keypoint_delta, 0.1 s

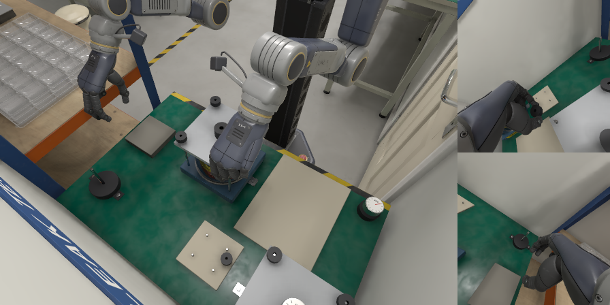R -295 517 473, 7 100 -5, -57 0 -82, 52, tips 15 13 125, 24 80 126, 6 80 125, -10 40 66, -22 39 60. L -8 491 276, -1 100 -1, 60 1 80, 12, tips 15 -28 124, 16 -65 126, 7 -45 63, -10 -42 56, -22 -41 51. Base. Camera 691, -1 84 54, 100 2 0

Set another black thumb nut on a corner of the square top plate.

R500500500503500504498500497i500501500m500501500r500500499l500500500 L523498544495499493509499512t501488497i501511497m500500499r500499499l500499499 B500500500
